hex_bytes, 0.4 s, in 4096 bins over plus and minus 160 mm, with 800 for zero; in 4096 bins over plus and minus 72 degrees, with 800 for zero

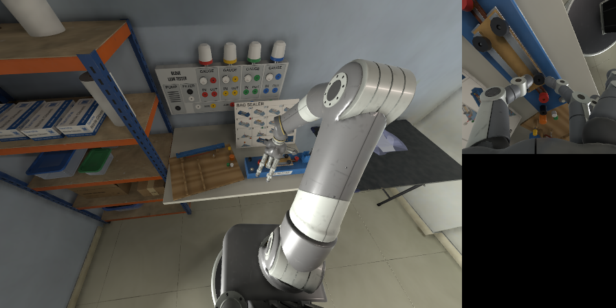R 227 732 514, 0 100 0, -51 0 -86, 23, tips 0 -24 176, 30 124 157, 0 22 178, -30 119 162. Base. Camera 1683, 0 79 61, 100 0 0

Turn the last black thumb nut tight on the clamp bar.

7FB800809803800CB6FB88008A77BE80078E85880070079680078786E800800800
